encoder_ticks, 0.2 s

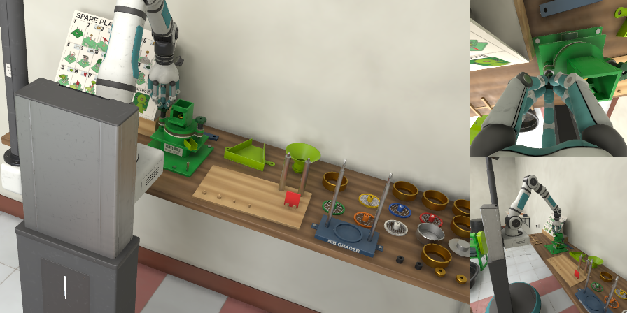R joints -10 21 111 -3 48 165, 540 76 168, 0 -5 -100, -89 -46 2, 15, tips 0 -16 147, 15 -5 147, 11 12 147, -8 12 146, -13 -4 146. Torso joints 703. Base. Camera -1106 -655 1119, 82 22 -53, 34 -93 13
1932,2291,3315,2009,2593,3928,15,0,-16,147,15,-5,147,11,12,147,-8,12,146,-13,-4,146,703,0,0,2048

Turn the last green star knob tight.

1932,2291,3318,2005,2589,3941,18,0,-11,144,22,-8,150,16,16,149,-11,15,149,-18,-10,149,703,0,0,2048
